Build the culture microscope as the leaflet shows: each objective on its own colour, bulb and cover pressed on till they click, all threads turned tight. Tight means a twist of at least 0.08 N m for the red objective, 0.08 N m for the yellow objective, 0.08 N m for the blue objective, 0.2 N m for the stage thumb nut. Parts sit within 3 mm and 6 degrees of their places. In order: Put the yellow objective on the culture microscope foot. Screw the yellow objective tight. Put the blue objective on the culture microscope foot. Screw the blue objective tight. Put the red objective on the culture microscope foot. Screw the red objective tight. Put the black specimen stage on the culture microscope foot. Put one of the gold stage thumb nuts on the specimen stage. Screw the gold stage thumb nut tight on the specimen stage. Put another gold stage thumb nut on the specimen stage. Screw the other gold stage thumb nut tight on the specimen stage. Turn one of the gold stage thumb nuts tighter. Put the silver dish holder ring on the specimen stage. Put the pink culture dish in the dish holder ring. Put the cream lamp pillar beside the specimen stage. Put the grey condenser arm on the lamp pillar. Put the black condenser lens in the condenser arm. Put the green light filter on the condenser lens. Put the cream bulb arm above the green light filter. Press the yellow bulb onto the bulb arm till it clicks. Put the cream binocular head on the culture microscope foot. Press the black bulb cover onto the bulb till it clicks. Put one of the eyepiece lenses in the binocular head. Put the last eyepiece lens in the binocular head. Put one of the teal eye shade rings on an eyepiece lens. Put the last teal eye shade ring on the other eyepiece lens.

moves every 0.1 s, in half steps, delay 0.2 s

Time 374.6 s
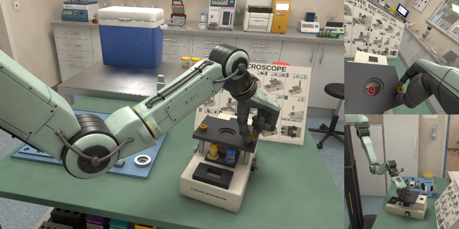C528 R558604412501600501589498546008t514537649i523574650m508554584r486550575e462578354

Rt501496500i499504500
Ri501504500
Rt494499500i507501500
Rt488503500i512497500
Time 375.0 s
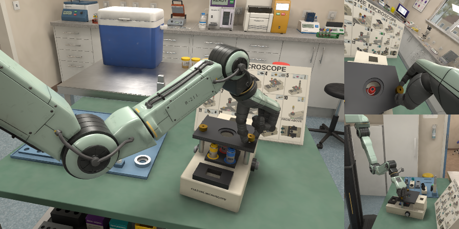C528 R558604412501600501589498546013t518534649i521577650m508554584r486550575e462578354

Rt485507500i514493500
Rt489509499i509492499
Rt497508499i503492499
Rt504508500i497492499
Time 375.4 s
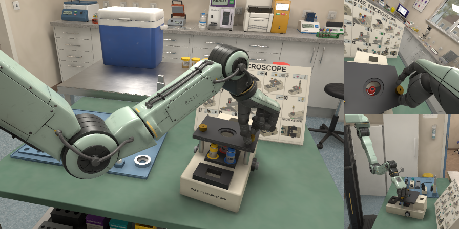C528 R558604412501600501589498545008t504537649i536574651m508554584r486550575e462578354

Rt507508500i495492499
Rt507505500i495495499
Rt507504499
Rt508503500i496496498
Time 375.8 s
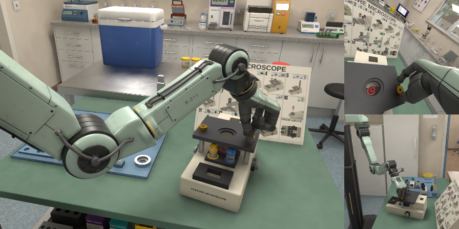C528 R558604412501600501589498545000t504543649i535568650m508554584r486550575e462578354

Rt509503499i495496497
Rt510503499i494497498
Rt512504499i494496498
Rt512505499i494495498
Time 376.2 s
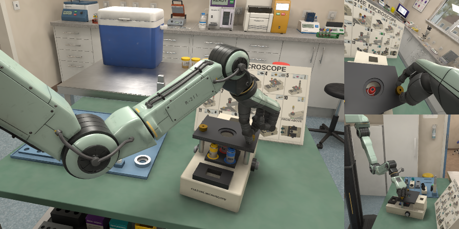C528 R558604412501600501589498546003t507541648i531571650m508554584r486550575e462578354

Rt511506498i494494498
Rt509507498
Rt504500499i497501499
Rt502497499i499503499
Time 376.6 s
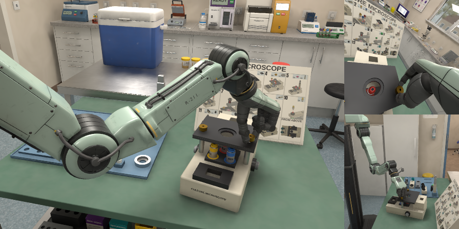C528 R558604412501600501589498546009t516536649i522575651m508554584r486550575e462578354

Rt501496500i500504500
Rt496498500i504502500
R500500500t489501500i510499500
Rt485506500i514494500
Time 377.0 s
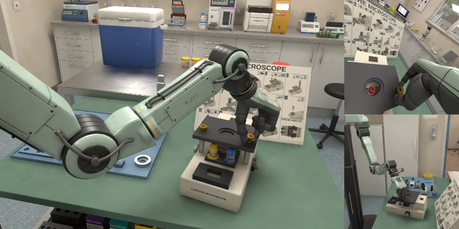C528 R558604412501600501589498545014t519533648i521578650m508554584r486550575e462578354

Rt487509500i513492500
Rt494509500i506492500
Rt502508500i499493499
Rt507508499i495492498
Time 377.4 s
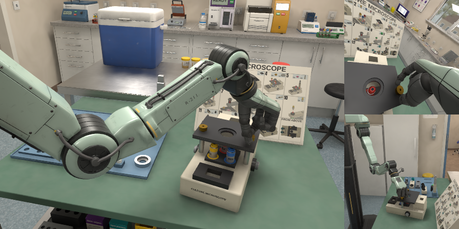C528 R558604412501600501589498545005t502539649i537572650m508554584r486550575e462578354

Rt508505500i495494499
hold
Rt508503499i496496498
Rt508503499i495496497
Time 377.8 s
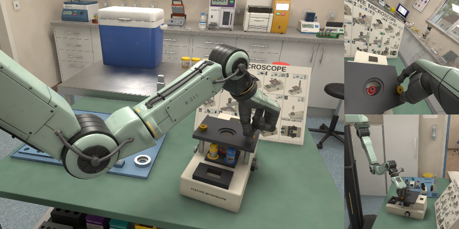C528 R558604412501600501589498545000t504543648i535568651m508554584r486550575e462578354

Rt510503499i494497498
Rt511504499i494496498
Rt512504499i494496498
Rt511506498i494495498
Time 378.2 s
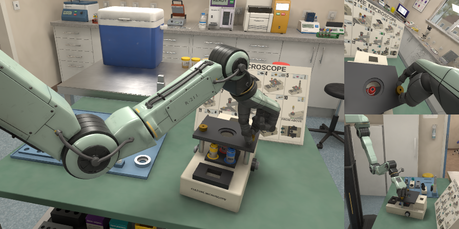C528 R558604412501600501589498546004t508539648i530572650m508554584r486550575e462578354

Rt510507498i495494498
Rt505500500i496500500
Rt503498500i498502500
Rt501496499i500504499
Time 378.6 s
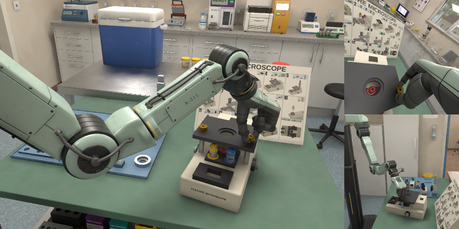C528 R558604412501600501589498546009t517536649i522575650m508554584r486550575e462578354

Rt498497499i502503499
Rt492500500i508501500
Rt487504500i513496500
Rt486508500i514492500
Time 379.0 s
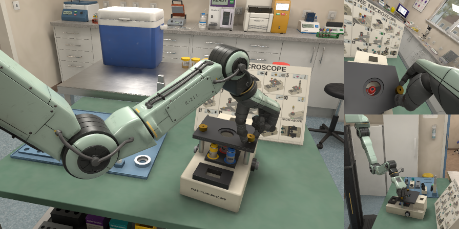C528 R558604412501600501589498545015t517532648i523578650m508554584r486550575e462578354

Rt491509500i508492500
Rt498508500i501493499
Rt505509500i496492499
Rt507508499i495492498
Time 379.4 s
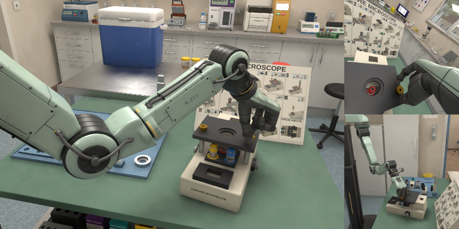C528 R558604412501600501589498545002t502540648i538570650m508554584r486550575e462578354

Rt507504500i496495499
Rt507503499i496496498
Rt508503499i495496498
Rt510503499i495497498
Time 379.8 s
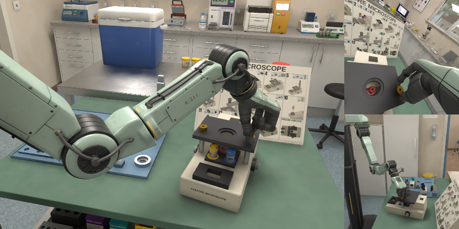C528 R558604412501600501589498545000t505543648i534568650m508554584r486550575e462578354

Rt510503499i494497498
Rt512504499i494496498
Rt511505499i494495498
Rt510506498i494494498
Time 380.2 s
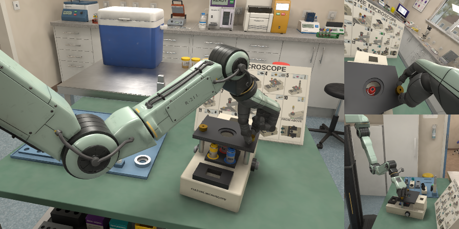C528 R558604412501600501589498546005t509539648i529572650m508554584r486550575e462578354

Rt508508498
Rt504499500i498501500
Rt502497500i500504500
Rt500496499
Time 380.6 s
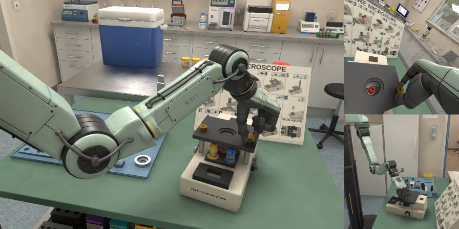C528 R558604412501600501589498546009t518536649i521575650m508554584r486550575e462578354

Rt495498499i505502499
Rt488502500i511498500
Rt485507500i514494500
Rt488509500i512492500
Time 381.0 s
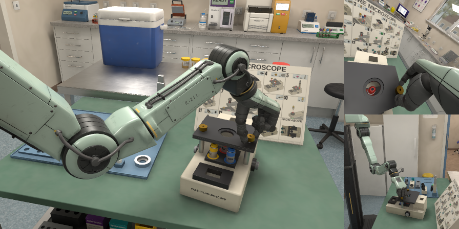C528 R558604412501600501589498545014t515532648i525578650m508554584r486550575e462578354

Rt496509500i504492499
Rt503508500i498492499
Rt507508499i494492498
Rt507505500
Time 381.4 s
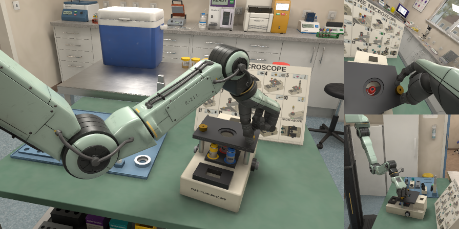C528 R558604412501600501589498545000t502542648i537569650m508554584r486550575e462578354

Rt507504500i496495499
Rt508503500i496496499
Rt509503499i495497498
Rt510503499i494497498
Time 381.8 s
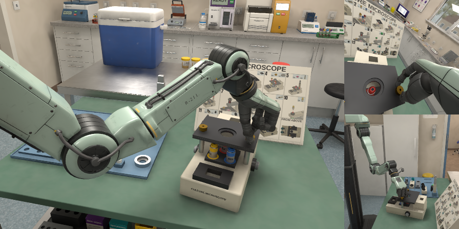C528 R558604412501600501589498546000t505543648i534568650m508554584r486550575e462578354

Rt511504498i494496497
Rt512505498i494495497
Rt511506498i494494498
Rt510507498
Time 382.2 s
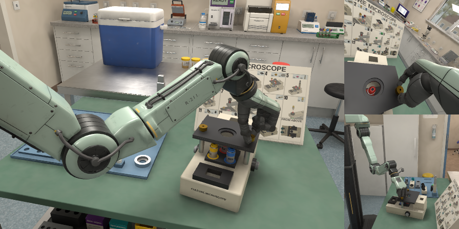C528 R558604412501600501589498546006t511538648i527573650m508554584r486550575e462578354

Rt505500500i497500500
Rt502497500i499503500
Rt501496500i500504500
Rt497497500i503503500
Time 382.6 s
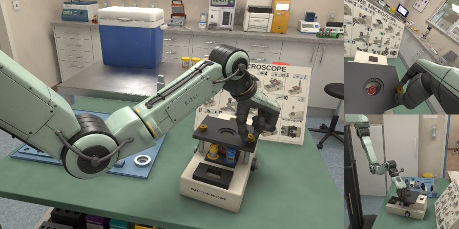C528 R558604412501600501589498546010t519535649i521576651m508554584r486550575e462578354

Rt491501500i509500500
Rt485505500i513495500
Rt486509500i513492500
Rt492509499i507492499
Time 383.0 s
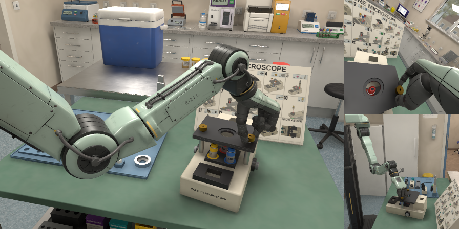C528 R558604412501600501589498545014t512533649i528578651m508554584r486550575e462578354

Rt500509499i500492498
Rt506508499i495492498
Rt507507500i495492499
Rt507504500i496495499
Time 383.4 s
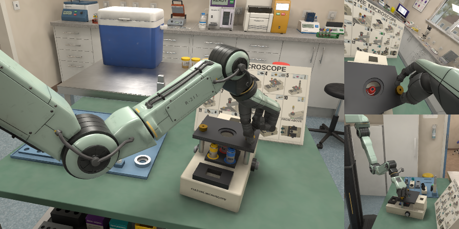C528 R558604412501600501589498545000t503543648i536568649m508554584r486550575e462578354

Rt507503500i496496498
Rt509503500i496496498
Rt510503499i495497498
Rt511503499i494497498
